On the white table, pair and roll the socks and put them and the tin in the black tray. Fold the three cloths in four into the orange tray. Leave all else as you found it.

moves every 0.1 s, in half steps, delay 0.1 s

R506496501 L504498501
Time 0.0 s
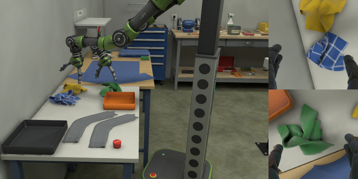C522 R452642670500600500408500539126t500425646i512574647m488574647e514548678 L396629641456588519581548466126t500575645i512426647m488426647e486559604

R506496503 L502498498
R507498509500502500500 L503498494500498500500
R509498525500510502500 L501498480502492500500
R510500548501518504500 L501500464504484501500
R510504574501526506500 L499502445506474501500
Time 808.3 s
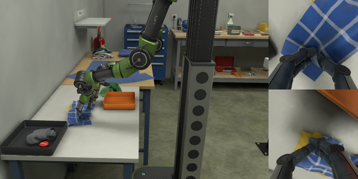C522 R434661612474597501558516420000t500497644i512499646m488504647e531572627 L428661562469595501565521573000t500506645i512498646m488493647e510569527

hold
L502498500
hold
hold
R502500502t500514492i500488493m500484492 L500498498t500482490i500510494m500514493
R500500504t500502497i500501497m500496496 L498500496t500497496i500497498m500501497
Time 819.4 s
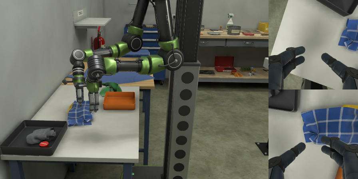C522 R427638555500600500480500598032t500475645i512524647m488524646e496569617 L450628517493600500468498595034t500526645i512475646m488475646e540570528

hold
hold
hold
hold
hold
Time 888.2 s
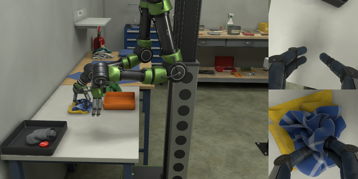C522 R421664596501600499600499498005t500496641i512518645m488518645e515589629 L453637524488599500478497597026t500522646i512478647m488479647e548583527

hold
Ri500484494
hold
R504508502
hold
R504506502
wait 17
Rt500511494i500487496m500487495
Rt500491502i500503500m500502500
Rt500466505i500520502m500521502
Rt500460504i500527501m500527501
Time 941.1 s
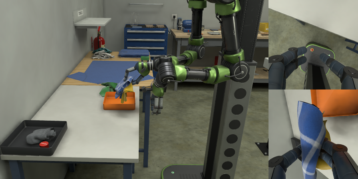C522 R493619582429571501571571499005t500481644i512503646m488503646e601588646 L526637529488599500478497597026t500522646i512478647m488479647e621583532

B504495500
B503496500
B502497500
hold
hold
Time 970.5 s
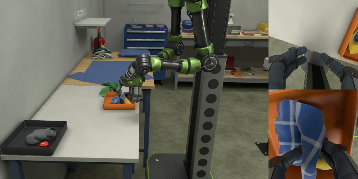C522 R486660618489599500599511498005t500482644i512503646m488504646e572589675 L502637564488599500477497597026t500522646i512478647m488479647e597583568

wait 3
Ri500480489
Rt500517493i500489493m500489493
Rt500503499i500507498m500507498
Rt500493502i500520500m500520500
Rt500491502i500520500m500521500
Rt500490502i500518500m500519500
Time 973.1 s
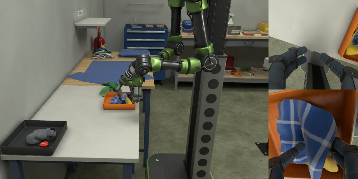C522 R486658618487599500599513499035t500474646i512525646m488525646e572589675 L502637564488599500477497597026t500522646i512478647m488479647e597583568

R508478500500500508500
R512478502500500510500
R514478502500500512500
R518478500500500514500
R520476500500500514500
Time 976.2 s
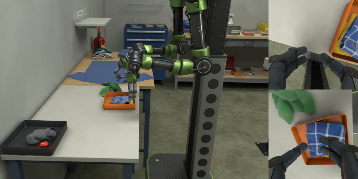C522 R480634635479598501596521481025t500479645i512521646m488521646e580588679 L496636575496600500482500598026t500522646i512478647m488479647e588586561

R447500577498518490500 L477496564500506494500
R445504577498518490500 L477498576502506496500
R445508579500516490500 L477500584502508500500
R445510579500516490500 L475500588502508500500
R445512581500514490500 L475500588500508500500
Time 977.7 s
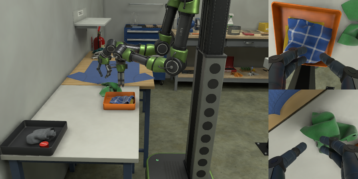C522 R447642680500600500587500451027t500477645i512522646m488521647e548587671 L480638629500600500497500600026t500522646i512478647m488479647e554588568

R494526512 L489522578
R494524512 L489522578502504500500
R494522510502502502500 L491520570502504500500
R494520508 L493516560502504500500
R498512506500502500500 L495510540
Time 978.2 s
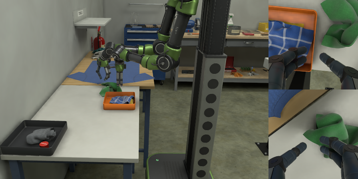C522 R445648683500600500586500450027t500477645i512522646m488521647e546587671 L478644646500600499500501600026t500522646i512478647m488479647e545585576

R500506502500502500500 L498506524
R502502500 L500502510
R502500498
hold
hold
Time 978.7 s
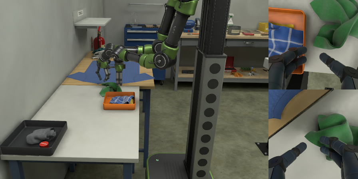C522 R444650684500600500586500449027t500477645i512522646m488521647e546586671 L477645650500600500501500600026t500522646i512478647m488479647e544584578

hold
R504496502 Lt500502500i500499500m500498500
R508492506500502500500 L502496500
R516482514500506500500 L500494502500496500500
R526472524500510500500 L500490506500492500500i500499500
R536460534500514500500 L500488510500488500500
R543452541500516500500 L500486512500488502500
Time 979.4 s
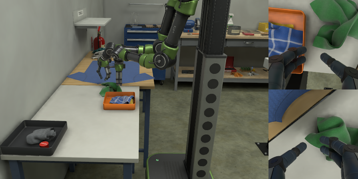C522 R446647686500600500584500446027t500477645i512522646m488521647e548587672 L477644651500600500499500600029t500524646i512478647m488477647e544584578

R549450545500518500500 L500486512500486502500
R553452545500520500500 L498486514502486500500
R559458543500522500500 L498488514500484500500
R565466539500522500500 L496490516500484500500
R575474537500524500500 L496494518500484500500
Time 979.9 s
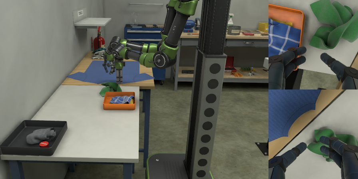C522 R456638695499600500576500435027t500477645i512522646m488521647e556588672 L476641654500600500489500599030t500524646i512477647m488477647e543584580

R580480535500524498500 L496496520500484500500
R582484535500524498500 L496498522500484502500
R582486533500524498500 L496498522500484502500
R574488529502522500500 L496498518502486502500
R564490525502518500500 L498498516502488500500
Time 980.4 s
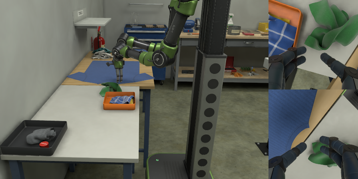C522 R472633704500600499564500423027t500477645i512522646m488521647e567589670 L475641658500600500477500597030t500524646i512477647m488477647e542583582

R546492517502514500500 L498500510500492500500
R528496510 L500498506500494500500
R514498504
hold
hold
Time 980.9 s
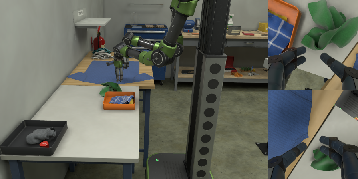C522 R482632708499600500556500417027t500477645i512522646m488521647e574589668 L474641661500600500471500596030t500524646i512477647m488477647e542583584

hold
hold
hold
R502498496
L502498496
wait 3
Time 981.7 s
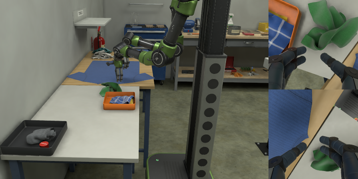C522 R482632707500600500556500417027t500477645i512522646m488521647e574589669 L474641661500600500471500596030t500524646i512477647m488477647e542583584

B501500500
B508502500
B520506500
B534510500
B542513501
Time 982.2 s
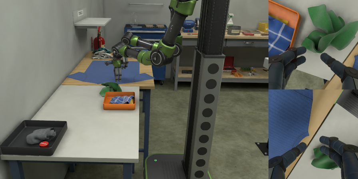C522 R478632706499600500556500417027t500477645i512522646m488521647e570589668 L470640660499600500471500596030t500524646i512477647m488477647e538583583

B544514501
B540512500
B530508500
B515504500
hold
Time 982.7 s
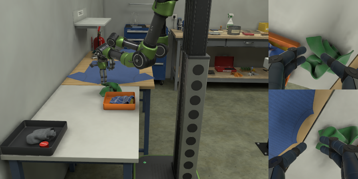C522 R455633699500600500556500417027t500477645i512522646m488521647e549589661 L447641653501600500471500596030t500524646i512477647m488477647e517583576

R514494502
hold
hold
hold
hold
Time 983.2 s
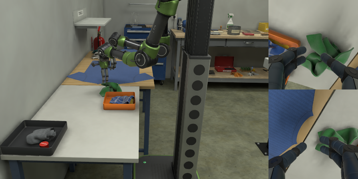C522 R457632700499600500556500417027t500477645i512522646m488521647e549589661 L450641653500600500471500596030t500524646i512477647m488477647e517583576

hold
hold
hold
hold
L500500498
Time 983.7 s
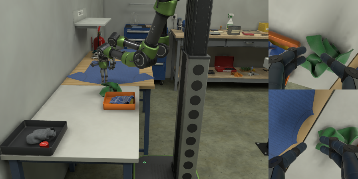C522 R457632700500600500556500417027t500477645i512522646m488521647e549589661 L449641653500600500471500596030t500524646i512477647m488477647e516583576

hold
L500500498t500498499i500502499m500502499
L502500500500502500500t500495499i500504499m500504499
L504504502500504500500t500499500i500501500m500501500
L504512504500508500500t500497499i500503499m500503499
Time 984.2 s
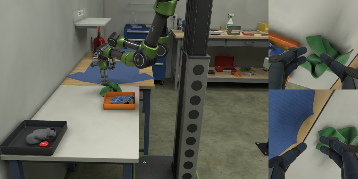C522 R456632700500600500556500417027t500477645i512522646m488521647e549589661 L449641653500600500472500596024t500521645i512480646m488480646e516583577

L502522508500514500500t500501501i500499501m500499501
L500534510500520500500
L498540512500524500500
L500542514500524500500
L500542514502524500500
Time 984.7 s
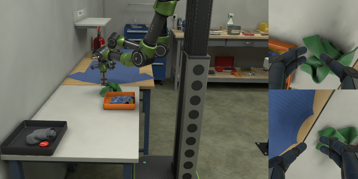C522 R456632700500600500556500417027t500477645i512522646m488521647e549589661 L449647656500600500483501599026t500522646i512478647m488478647e514581579

L502540512502520500500
L502538510502516500500
L502536506
L502534502
L502532500500502502500
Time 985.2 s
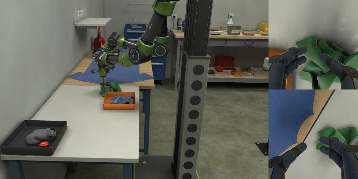C522 R456632700500600500556500417027t500477645i512522646m488521647e549589661 L449656658500600500496500600026t500522646i512478647m488478647e510579582

L502532500
L502530500
L502524500500500500500
L502514500
L502508498
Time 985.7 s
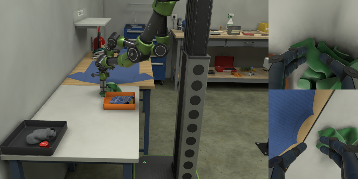C522 R456632700500600500556500417027t500477645i512522646m488521647e549589661 L448663659500600500496500600026t500522646i512478647m488478647e508577585

hold
hold
Lt500501500
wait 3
L502504498
L502508498
L502508498t500501500
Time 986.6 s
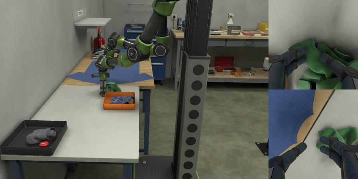C522 R456632700500600500556500417027t500477645i512522646m488521647e549589661 L448663659500600500496500600026t500522645i512478647m488478647e507577585

hold
L502506496m500501499
L502508496
L502506496
hold
Lt500502501
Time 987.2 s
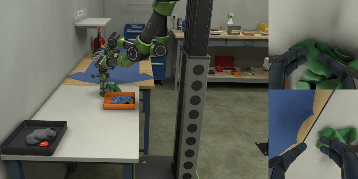C522 R456632700500600500556500417027t500477645i512522646m488521647e549589661 L448664659500600500496500600025t500522645i512478647m488479646e507576585

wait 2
L504504496500500500500
L504506496504500500500
L502506496508500500500t500502502
L502506494510500500500t500503502
L504506494510500500500
L504506494510500500500i500501499
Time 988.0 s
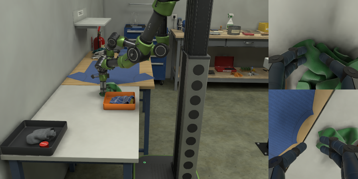C522 R456632700500600500556500417027t500477645i512522646m488521647e549589661 L448664659500600505496495600025t500522646i512478647m488479646e508577584

L502506496508500500500
Lm500499501
hold
hold
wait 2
Lt500495500i500504500m500505500
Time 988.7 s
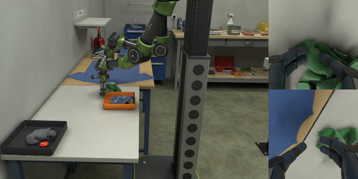C522 R456632700500600500556500417027t500477645i512522646m488521647e549589661 L448664658500600510496490599025t500522646i512479646m488479647e509578582

L504504498
Lt500494500m500506500
Lt500499500i500504501m500506500
L504506496i500504500m500506499
Li500505500m500507499
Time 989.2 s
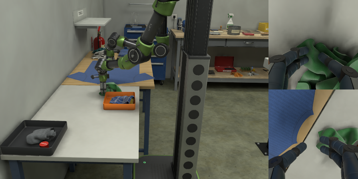C522 R456632700500600500556500417027t500477645i512522646m488521647e549589661 L448664659500599510496490599018t500519646i512483647m488484647e509578582

Li500506500m500507500
Lm500506500
Li500506500m500507500
Li500507500m500508499
Li500507499m500508498
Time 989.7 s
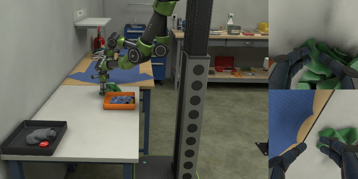C522 R456632700500600500556500417027t500477645i512522646m488521647e549589661 L448664659500600510496490599015t500520646i512488647m488490648e509578582

Li500508499m500509498
L504504498i500508499m500508499
Li500505499m500507499
Lt500491497i500507496m500507496
L504506498t500482493i500513493m500513492
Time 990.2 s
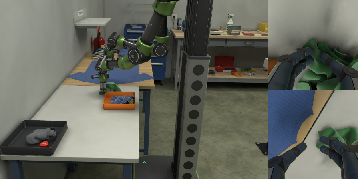C522 R456632700500600500556500417027t500477645i512522646m488521647e549589661 L448664658500600510496490599010t500521646i512493648m488495648e509579582

Lt500475489i500518491m500518490
hold
hold
hold
hold
L504506498
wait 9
L504506498
hold
hold
L504504498
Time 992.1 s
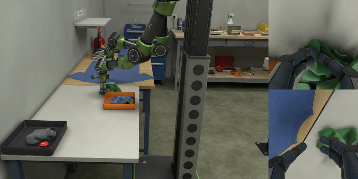C522 R456632700500600500556500417027t500477645i512522646m488521647e549589661 L448664659500600510496490599002t500516644i512496646m488497646e509578582

L504500496498500500500
L502490494496500500500
L502476494492502500500
L498462492490502500500
L496452490488502500500
L490450484488502500500t500486494
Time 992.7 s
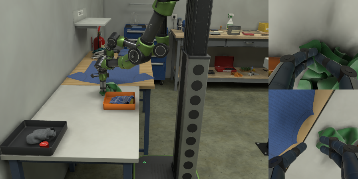C522 R456632700500600500556500417027t500477645i512522646m488521647e549589661 L448661658500600506497494600000t500511642i512502643m488497647e509579581

L486452476490504500500m500517491
L478460464494508500500
L471466452496510498500
L467472444498510498500
L465474440498510500500
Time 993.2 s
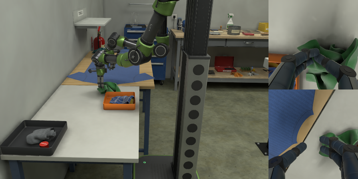C522 R456632700500600500556500417027t500477645i512522646m488521647e549589661 L444652652500600500501500600000t500510642i512504643m488497647e509579580

L463474438500512500500
L463476436500512500500
L463478436500512500500
L465482436500512500500
L467486434500510500500
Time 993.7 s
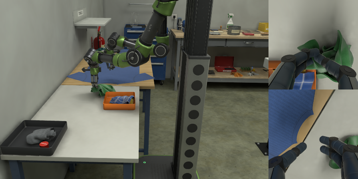C522 R456632700500600500556500417027t500477645i512522646m488521647e549589661 L436647639500600500509500600000t500510642i512504643m488497647e506580575

L469488434500510500500
L471492432500510500500
L473494432498510500500
L471496432498510500500
L471496432498508500500
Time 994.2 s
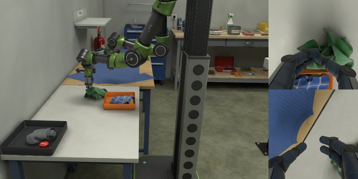C522 R456632700500600500556500417027t500477645i512522646m488521647e549589661 L429645626500600500517500599000t500510642i512504643m488497647e504579571

L471496432500508500500
L473494434500510500500
L475494440
L479496450500508500500
L486496464
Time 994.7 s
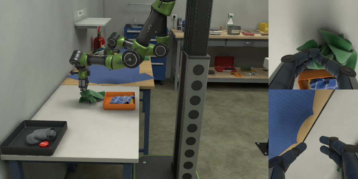C522 R456632700500600500556500417027t500477645i512522646m488521647e549589661 L423644612500600500523500597000t500510642i512504643m488497647e500579567

L492498478
L498498488498502500500
hold
hold
L502498500
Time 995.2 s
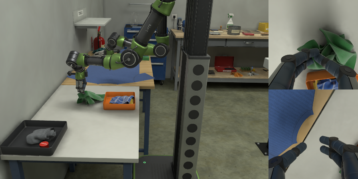C522 R456632700500600500556500417027t500477645i512522646m488521647e549589661 L421644607500600499526501597000t500510642i512504643m488497647e499578565

hold
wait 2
L502496500502500502500
L502490500
L502478500504498506500
L500464500506496510500
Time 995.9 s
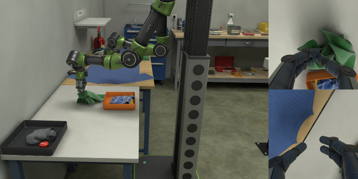C522 R456632700500600500556500417027t500477645i512522646m488521647e549589661 L421643607499600500526500597000t500510642i512504643m488497647e499578565

L500450500508496514500
L500438500508496516500
L500434500508496518500
L500432502508494520500
L500432502510494520500
